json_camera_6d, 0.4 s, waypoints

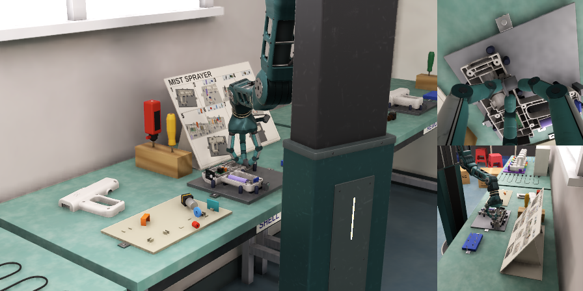R 81 45 1889, 6 96 26, 1 26 -97, 22, tips 0 -22 152, 20 11 152, -12 7 149. Base. Camera 674, 0 -95 -30
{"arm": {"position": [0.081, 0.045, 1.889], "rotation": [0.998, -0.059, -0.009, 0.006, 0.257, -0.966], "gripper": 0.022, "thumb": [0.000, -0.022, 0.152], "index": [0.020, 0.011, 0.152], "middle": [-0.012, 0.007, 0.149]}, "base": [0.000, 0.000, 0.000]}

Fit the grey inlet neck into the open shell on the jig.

{"arm": {"position": [0.081, 0.048, 1.890], "rotation": [0.998, -0.059, -0.010, 0.006, 0.258, -0.966], "gripper": 0.007, "thumb": [0.000, -0.015, 0.149], "index": [0.014, 0.003, 0.148], "middle": [-0.011, 0.006, 0.148]}, "base": [0.000, 0.000, 0.000]}
